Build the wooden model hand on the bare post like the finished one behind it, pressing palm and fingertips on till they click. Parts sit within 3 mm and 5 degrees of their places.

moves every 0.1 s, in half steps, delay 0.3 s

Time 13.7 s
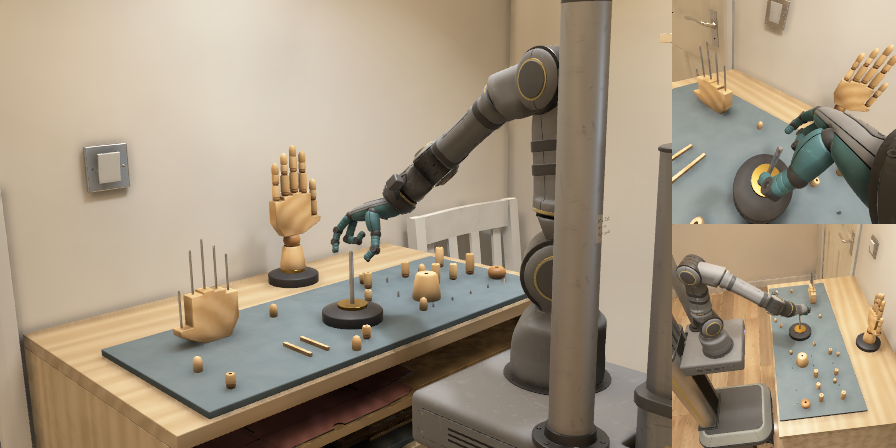C512 R502577578465588468428496569044t513501600i513578601m505537562e573504517

hold
R499500502
hold
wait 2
Ri500501500m500500501
Rt500497502i501504502m499501510
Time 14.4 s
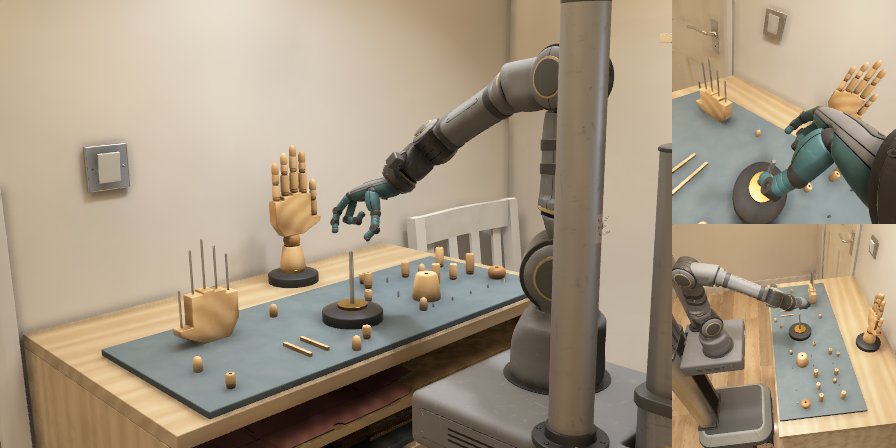C512 R502571579466588468428497569044t513501600i513578601m505537562e578504516

Rt501493504i504506504m499508527
Rt501492504i505507504m499531540
Rt500492502i505505502m501550532
Rt499495500i504503500m501540516
Ri502503499m501525502
Rm500512500
Rm500507500
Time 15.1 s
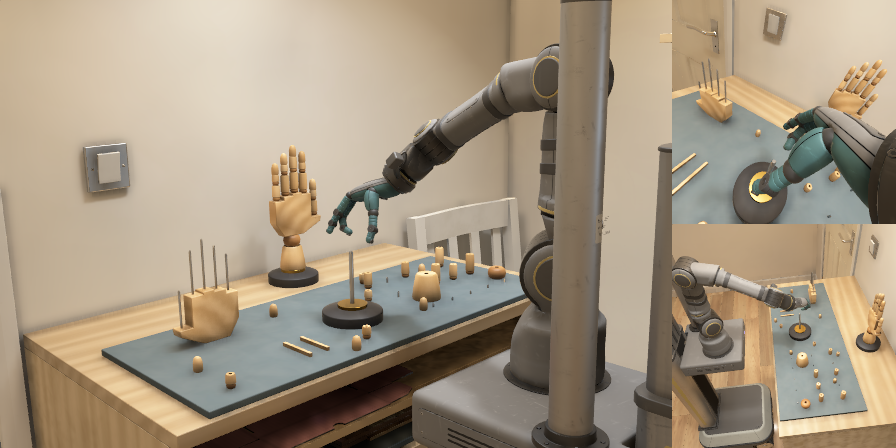C512 R502571578466588468428497569069t514492604i518587605m504562603e578504516

hold
hold
hold
hold
hold
hold
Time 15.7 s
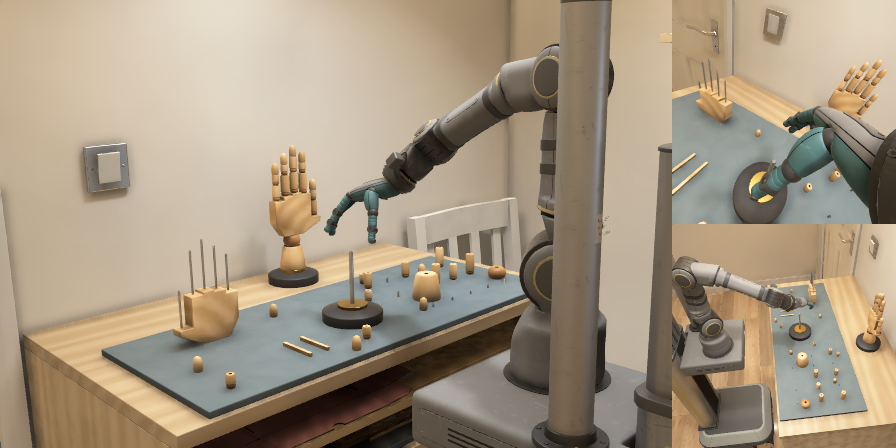C512 R502571578466588468428497569081t513490603i520589604m505590605e578504516

hold
R518498515504498495500t500508501i500493501m500497500
R537498529510496491500t500509501i500491501m500491500
R562502548516494484500t500508501i500492501m500488500
R575512559519494481500t500506500i500494500m500489500
R581526565522494478500t500505500i500495500m500495500
R581540565524492479500t500503500i500498500m500499500
R580548565524492479500t500510501i500494501m500496500
R578550562522492478500t500501500i501499500m500499500
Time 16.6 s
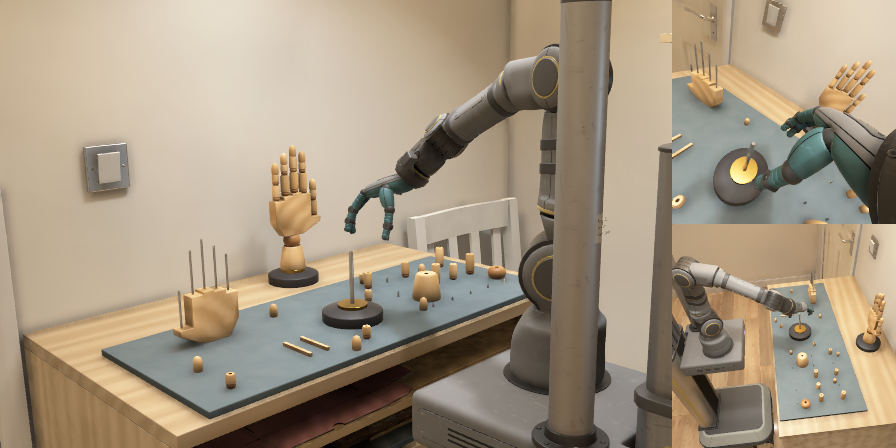C512 R512571586474593475425497566068t513499604i520580605m505579605e578504516

R577552560522494478500
R570554555522494478500i500501500
R550554540518494483500
R530548525513496487500
R511532510
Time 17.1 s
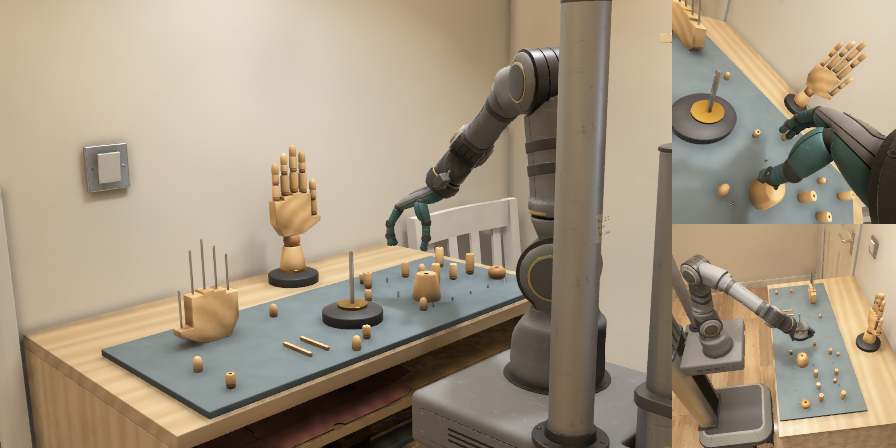C512 R530582601491599491421498561058t513505605i520575605m505575605e570505521

hold
hold
hold
R500518500
R502536501t500503500i500499500m500497500
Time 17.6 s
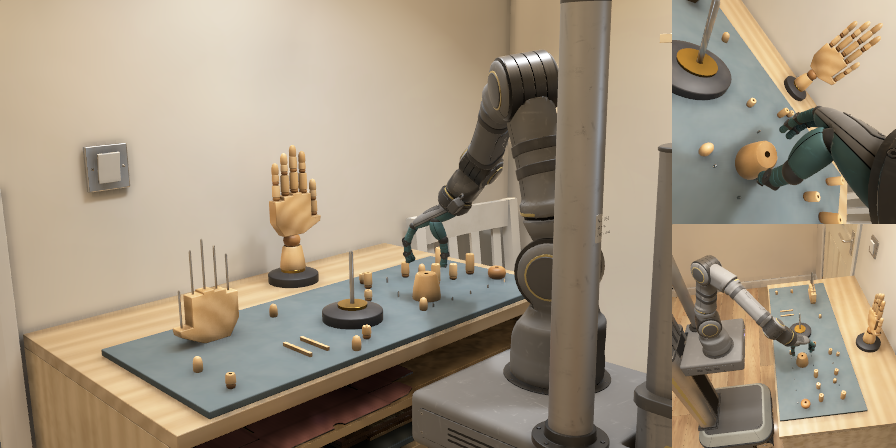C512 R538591606500600500419500559060t513503604i520576606m505576605e564507525

R501546503t500505500i500496500m500495500
R499542502t500505500
R499528502t500505500i500496500m500495500
Rt500505500i500496500m500495500
Rt500505500i500496500m500495500
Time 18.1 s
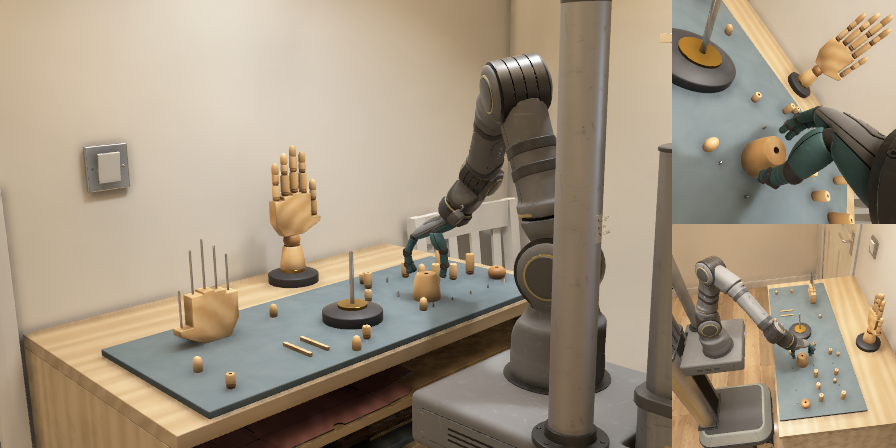C512 R538597606500600500419500559054t513506604i520573606m505572605e562508527

Rt500504500i500496500m500495500
Rt500504500i500496500m500495500
Rt500504500i500495500m500495500
Rt500499500i500495500m501500500
R500500500i500497500m500501500
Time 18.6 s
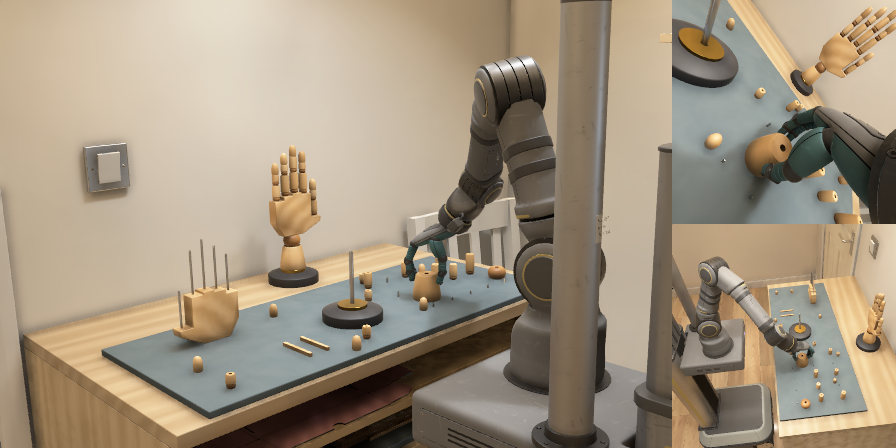C512 R538600606500600500419500559042t513512604i520568606m505566605e560509529

Rt500508499i500497499m500496499
Rt501517497i500494499m500492498
Rt502523495i499491498m500489497
R500496500
R496474499i499489498m499489497
R491450495500502500500
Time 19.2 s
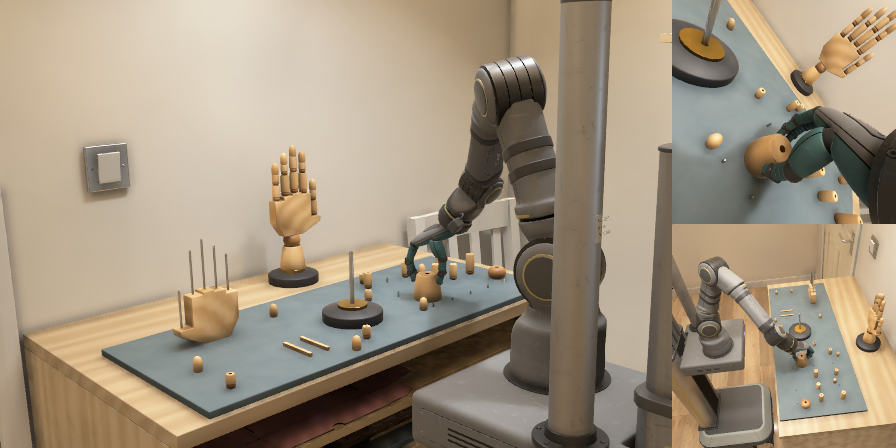C512 R538600606500600500419500559038t513513604i520564605m505564605e560509529

R475424481500504500500
R458412467500506500500
R441410455500506500500
R434414451500508500500
R431416449500508500500
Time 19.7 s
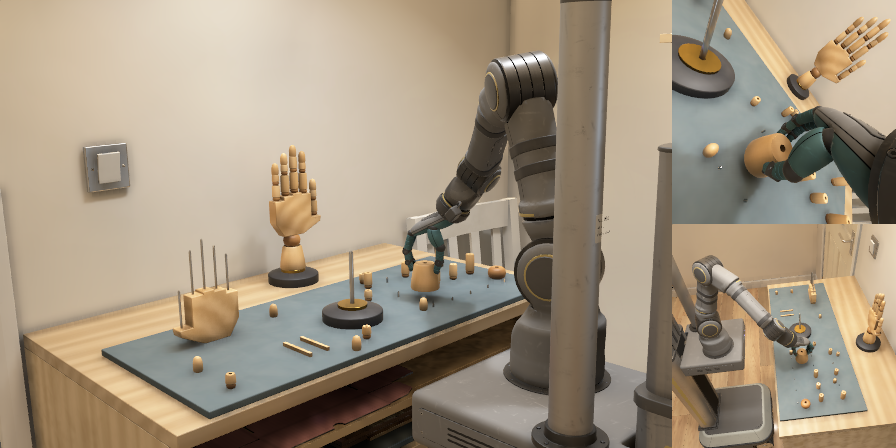C512 R536592605500600500420500560037t513514604i520564605m505564605e565506524

R429416449500508500500
R429416447500508500500
R428422444500508500500
R423444440497508501500
R419474439497508501500
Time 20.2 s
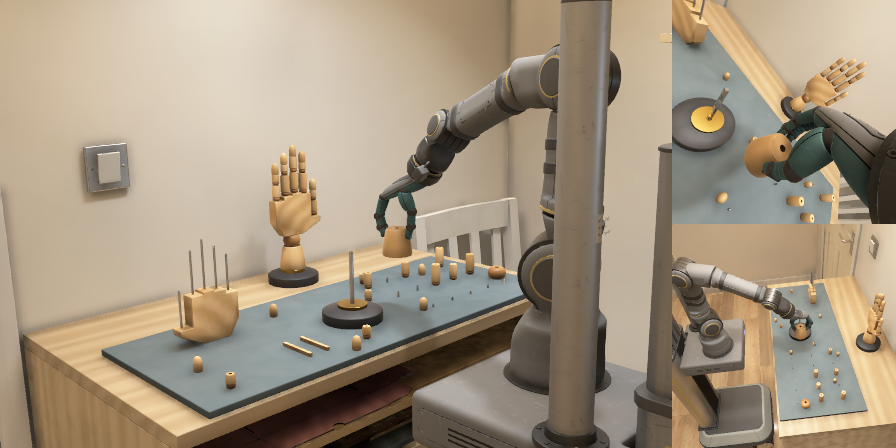C512 R521572594500600500423500564037t513514604i520564605m505564605e581504514

R434504452
R458524469500504500500
R482524485
R493514496
hold
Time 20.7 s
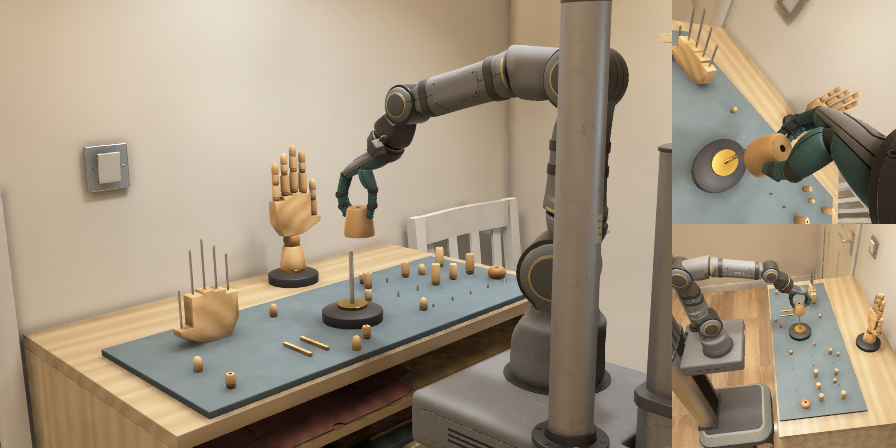C512 R504562581500600500427500568037t513514604i520564605m505564605e581504511

hold
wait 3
R501500503
hold
hold
hold
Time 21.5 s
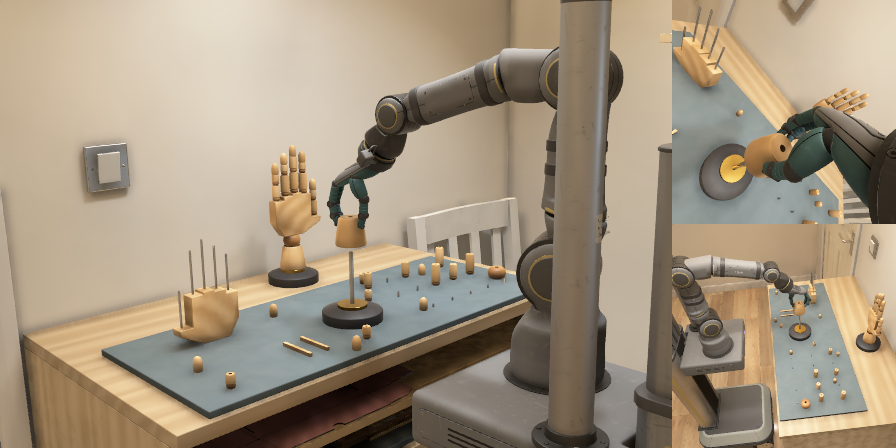C512 R502565579500600500427500569037t513514604i520564605m505564605e580504511

R501510503499500502500
R501520503501500503500t500521496m500489497
R501528503
R501534503
R501552503
R501572503
R500586500
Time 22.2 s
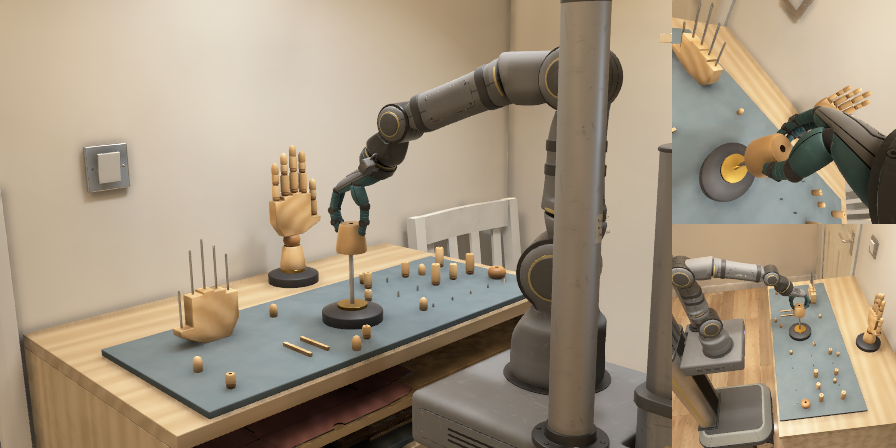C512 R502569579499600501428499569037t512514604i520564605m505564605e580504511

R500588500t501516497i499492499m500491498
R502578501t500505499i500497499m500497499
R502562501t500499500i500501500m500501500
R501536503t500499500i500501500m500501500
R501516503t500498500i500502500m500502500
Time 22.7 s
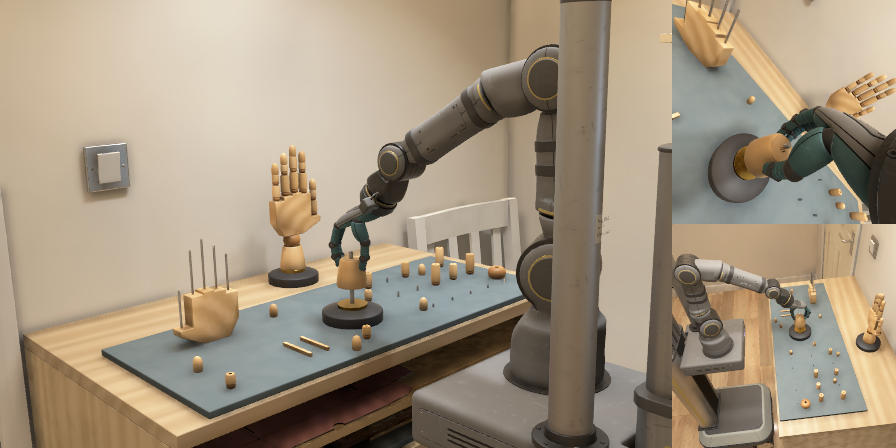C512 R502586579499600501427499569037t513514605i520564605m505564605e575504514

Rt500498500i500502500m500502500
Rt500494500i500505500m500505500
Rt500491500i500509500m500509500
hold
hold
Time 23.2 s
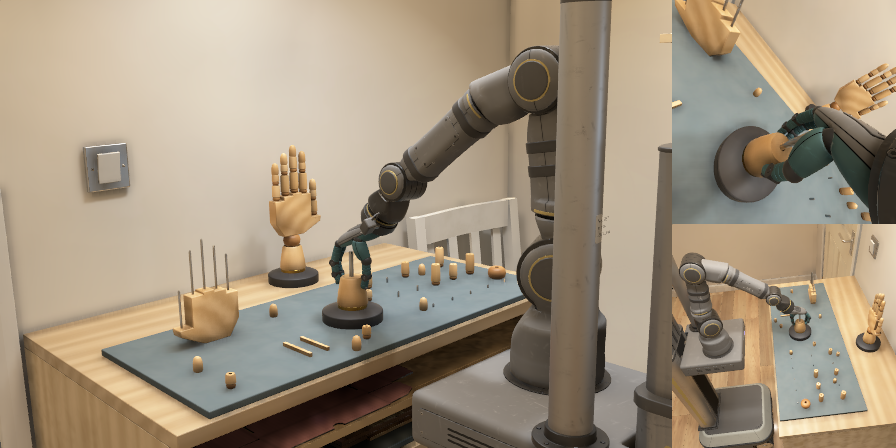C512 R502592579499600501428499569043t513511605i520567605m506567606e571504516

R500470500t500501500i500499500m500498500
R502440501t500503500i500499500m500499500
R506408506500504500500t500510500i499495500m500495499
R516400514500508500500t500504500i500497500m500497500
R538422532500520500500t500507500i500496500m500495499
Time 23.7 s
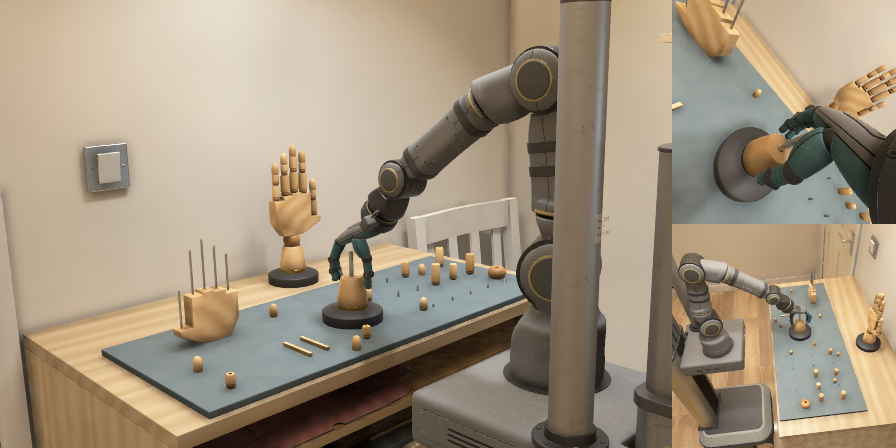C512 R502590579499600501427499569058t513504605i520574605m506574606e572504515

R560456548500534500500t500499500i500499500m500499500
R574484561498544499500t500498500m500501500
R580496565498546499500
R580504565500546500500
R580512565500546500500
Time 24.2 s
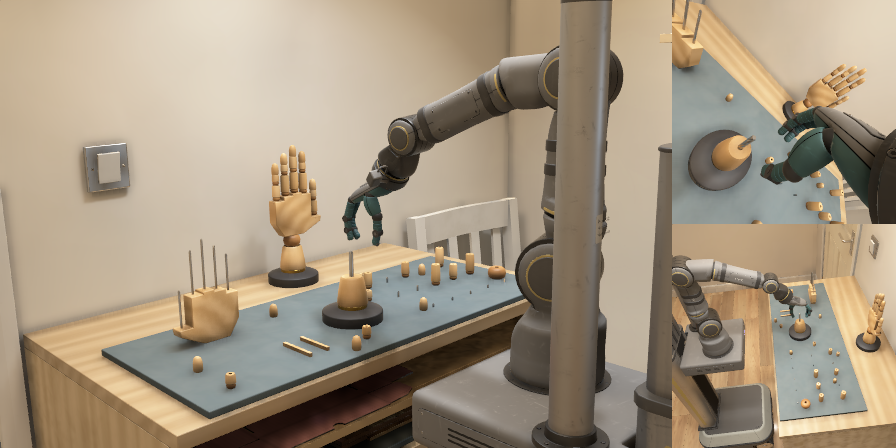C512 R510573585499600501438499579047t513510605i520570605m506569605e580504511

R580518565501546498500
R580524565501544498500
R578528562501544498500
R578530562500546500500
R578528562500546500500
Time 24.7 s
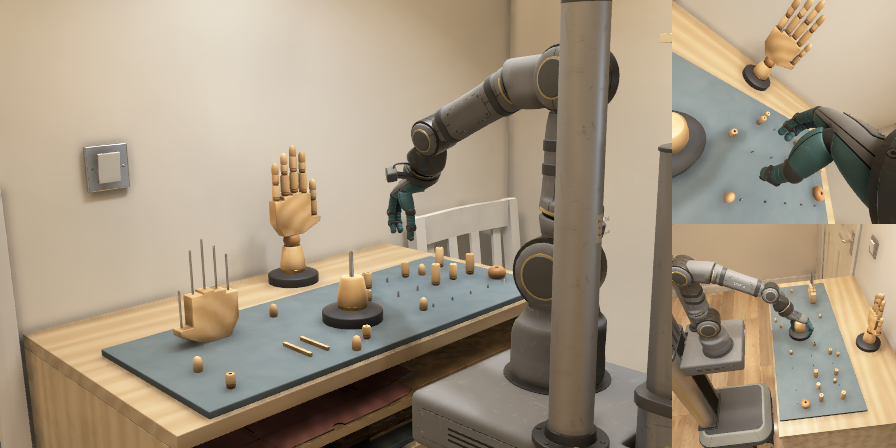C512 R530576601499600501474499597050t513508605i520570605m506571605e578504512

R578528562500546500500
R578528562501546498500
R578530564501546498500
R576530563500544500500
R578530562500544500500e460520556
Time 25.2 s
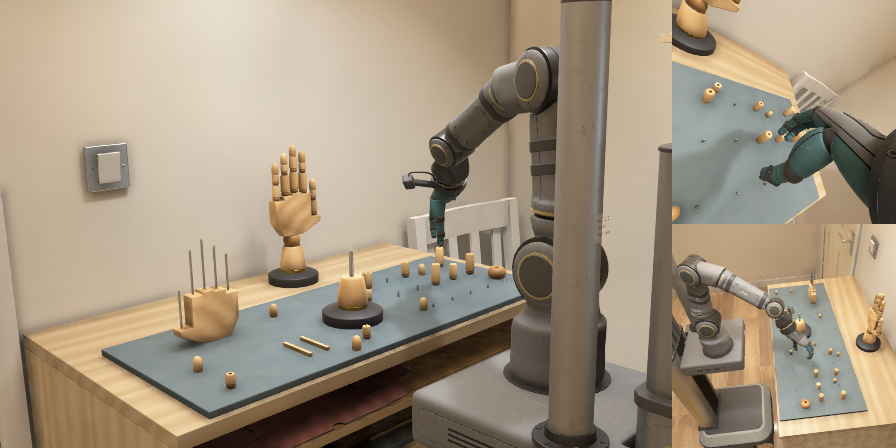C512 R546582613499600500506500600050t513508605i520570605m506571605e573505518

R578528562500546500500
R576528562501546498500
R576530562501546498500
R571532558501542498500
R555536544501536498500
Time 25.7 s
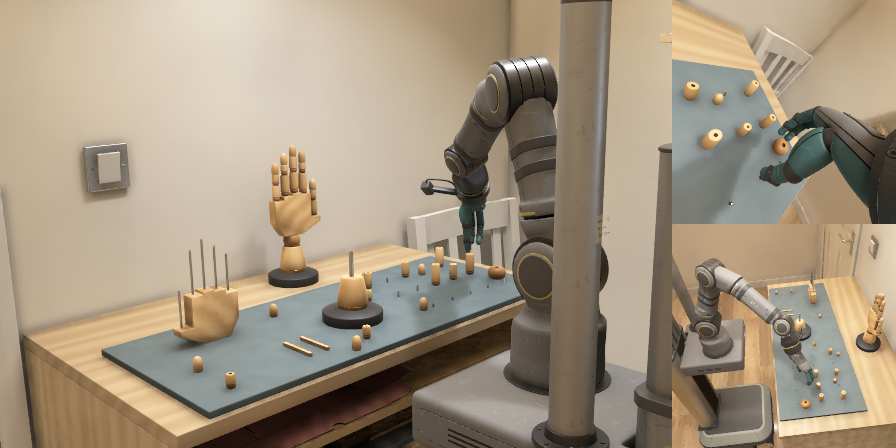C512 R564589627500600500541501591050t513508605i520570605m506571605e564508530

R533540526502526501500
R515530511502516501500
hold
hold
hold
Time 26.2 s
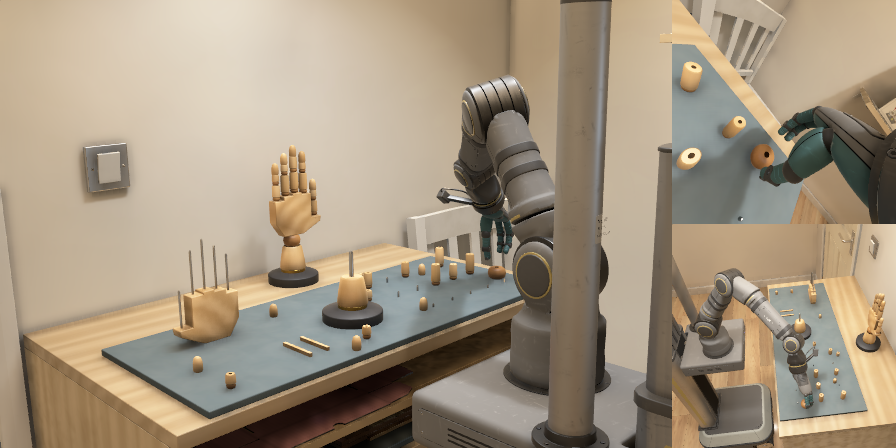C512 R577597637500600500566500576050t513508605i520570605m506571605e558516544

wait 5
R501516498
R501532498t500502500i500497500m500497500
R501542498t500505500i500495500m500495500
R500540500
R500526500t500505500i500495500m500495500
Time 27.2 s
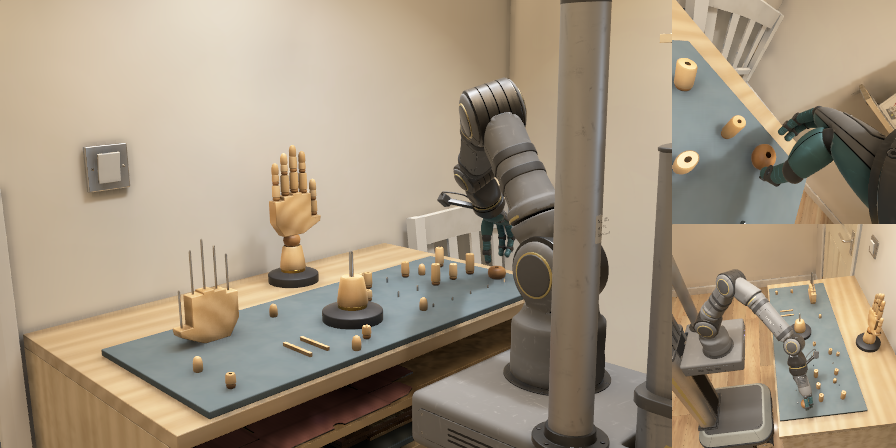C512 R577598637500600500567500574050t513508605i520570605m506571605e557517545

Rt500504500i500495500m500495500
Rt500504500i500495500m500495500
Rt500504500i500495500m500495500
Rt500504500i500495500m500495500
Rt500505500i500495500m500495500
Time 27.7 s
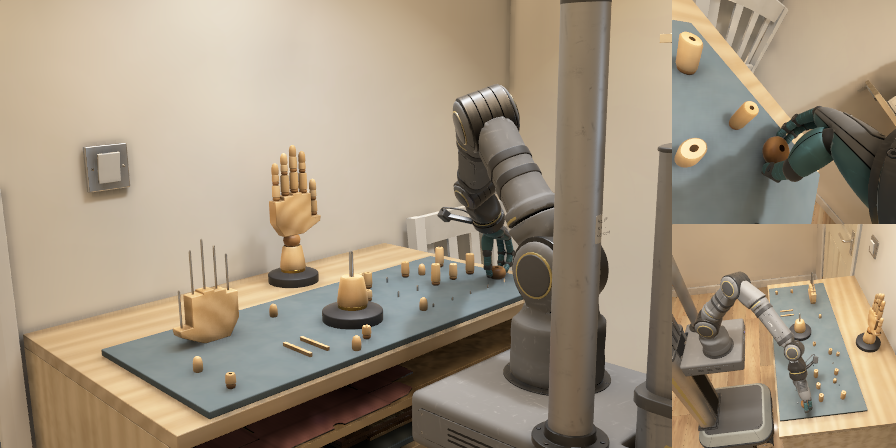C512 R577606637500600500567500575038t513514605i520564605m506564605e555520548

Rt500500499i500497500m500495500
Rt500504499m500499499
Rt501511498i499496499m500497499
Rt501518496i499493498m500495498
Rt501518496m499493498
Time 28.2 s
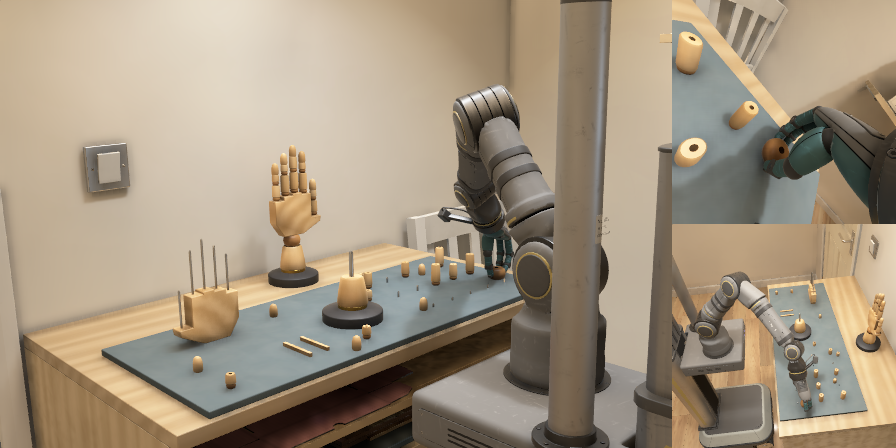C512 R577606637500600500567500575029t513517605i520558606m506558606e555520548

R500496500i499491498m499491497
R495472496500496500500
R485446489500492500500
R458430469500480500500
R433430448498470499500
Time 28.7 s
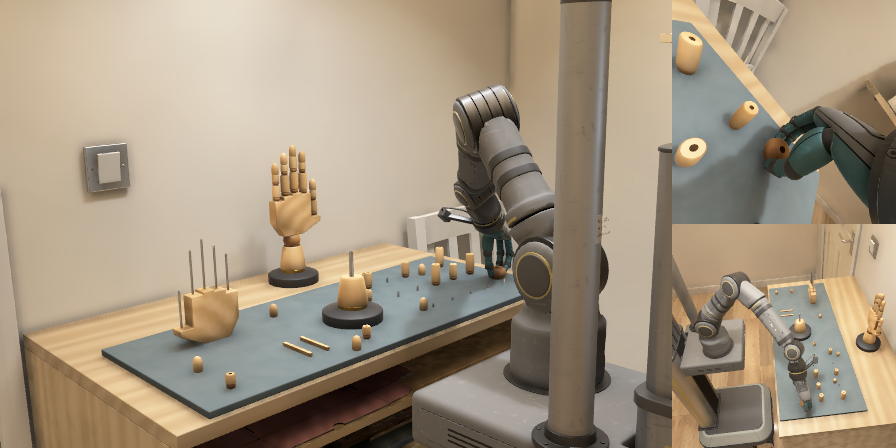C512 R577605637500600500567500575026t513519604i520557605m505558605e555520548

R415436433498462499500
R408442427500462500500
R405446424500462500500
R403446425500462500500
R403446425498462499500
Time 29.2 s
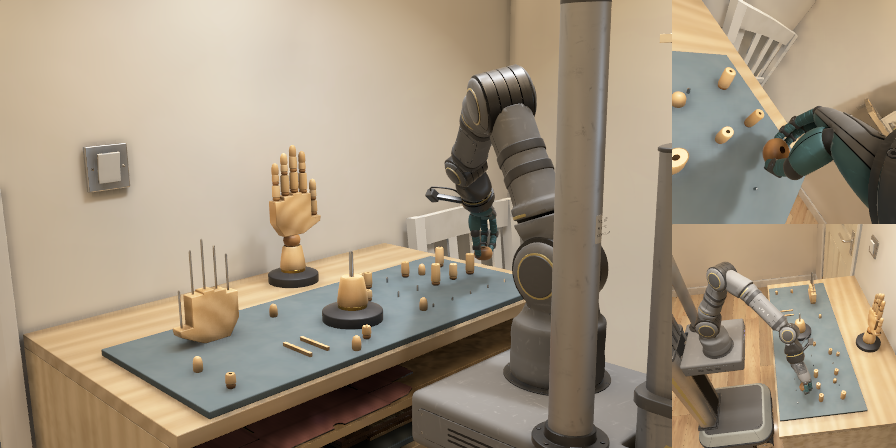C512 R567592629500600500553500585026t513519604i520557606m505558605e560511535

R405446426498462499500
R405446426497462501500
R403446425499462502500
R403450425497462501500
R403454425498462499500
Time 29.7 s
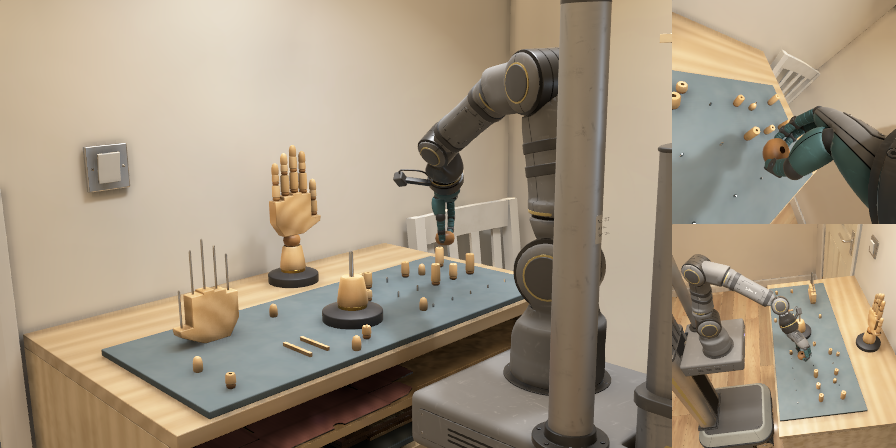C512 R545579612501600501525499597026t513519604i520557606m505558605e571505519

R402464423498462499500
R400474422500462500500
R398488421499462502500
R401502424499464502500
R423518440498472499500
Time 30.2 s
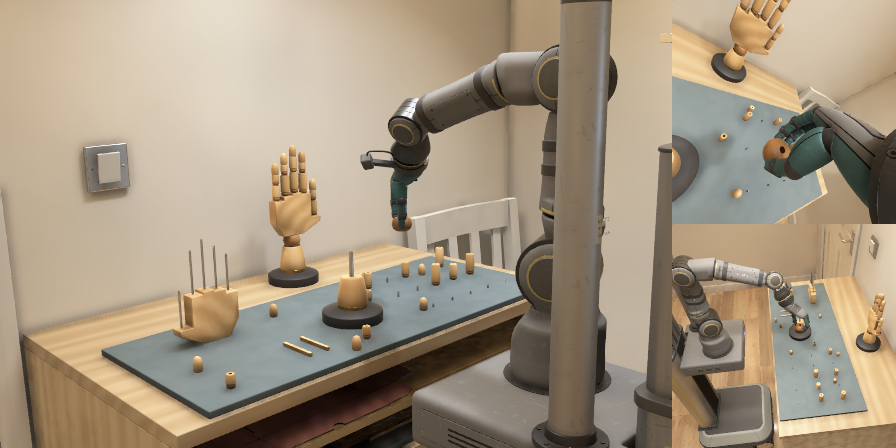C512 R523568594501600500495500600026t513519604i520557606m505558605e579504512

R450528460498482499500
R477524482500490500500
R491512495499496502500
hold
hold
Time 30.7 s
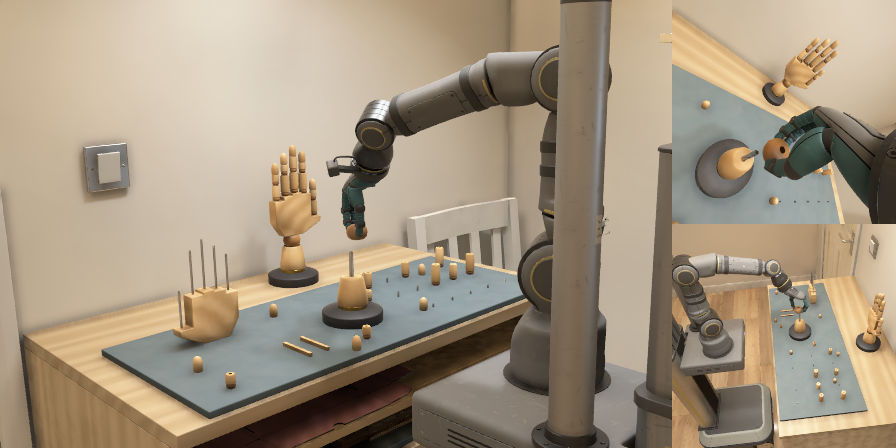C512 R503570578501600500470500596026t513519604i520557606m505558605e576504512

hold
hold
hold
R501500504
hold
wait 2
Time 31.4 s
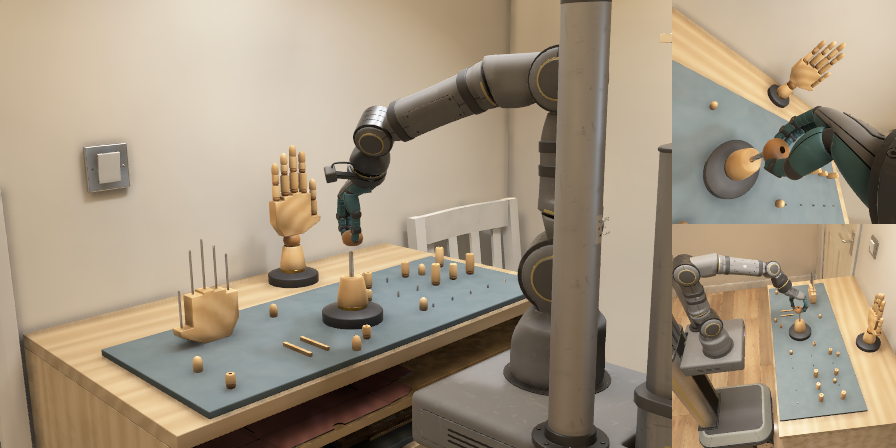C512 R502571578500600500470500595026t513519604i520557606m505558605e576504512

R499508502501500503500
R497518503503500505500
R497524503503500505500
R499526504
R499538502
R500552500t500512497i499494498m501494498
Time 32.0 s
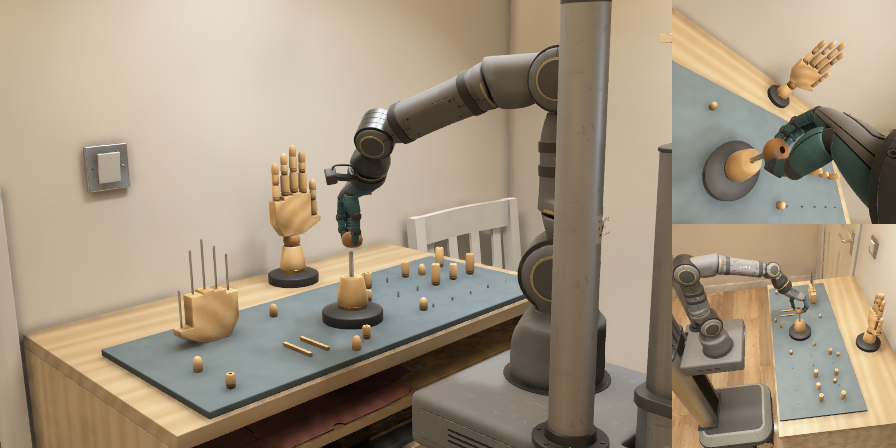C512 R502572578499600501470499595026t513519604i520557606m505558605e576504512

R500556500t500504499i500498499m500498499
R502548501t500499500i500501500m500501500
R502530501t500499500i500501500m499501500
Rt500498500i500502500m500502500
Rt500498500i500502500m500502500
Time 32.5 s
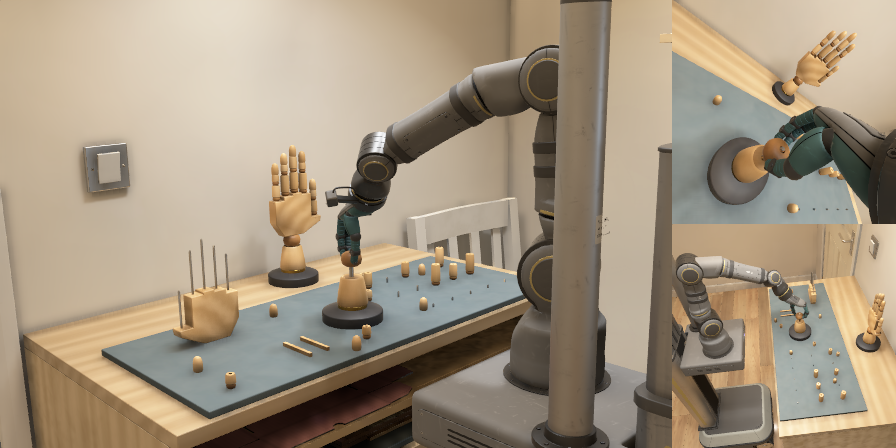C512 R502582579497600502470498595027t513518604i520557605m505558605e573504513

Rt500494500i500507500m500506500
Rt500490500i500512500m500510500
Rt500493500i500510500
hold
Rt500502500i500498500m500499500
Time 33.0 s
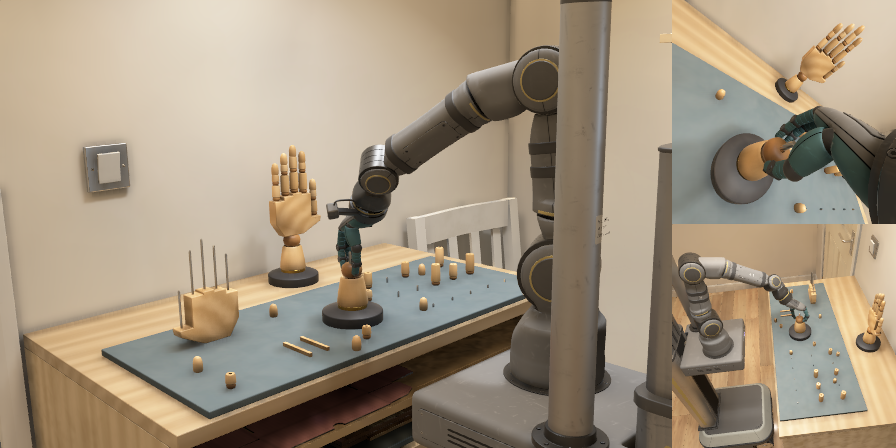C512 R502586578497600502470498595034t513515604i520561606m505562605e572504514

R499482502
R499456502
R487436500496498505500
R472434495492492512500
R453450490486488523500
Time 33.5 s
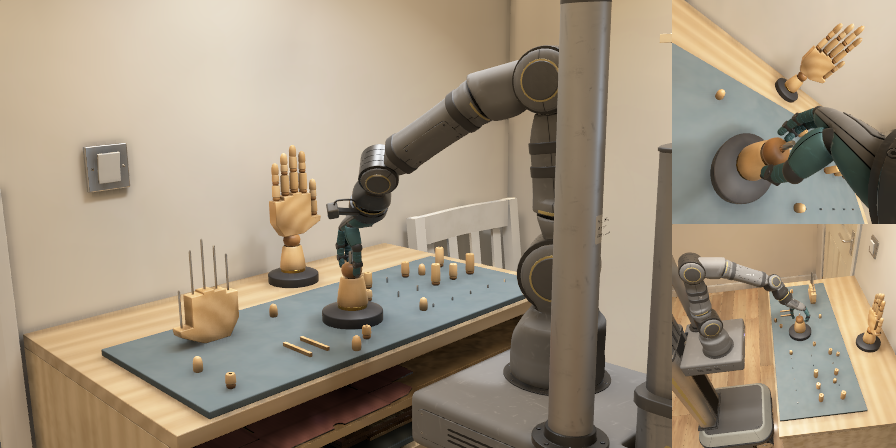C512 R502585579497600502470498595046t513510604i520569606m505569605e572504514

R437470487482484530500
R427488486480482533500
R423498485480480533500
R423502485480480535500
R425504485478482535500
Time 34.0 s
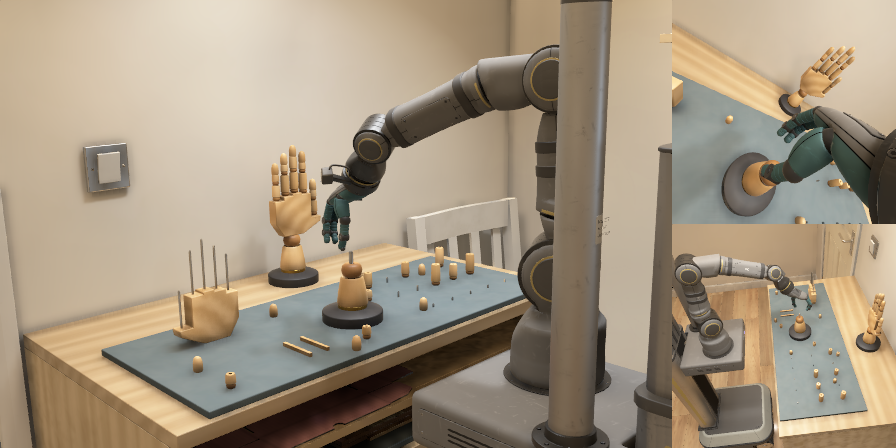C512 R494573576486599494464501593044t513511604i520568606m505568605e574504513

R424506487478482535500
R423508485480482535500
R420508486480482535500
R421508484480482535500
R423510485478482535500
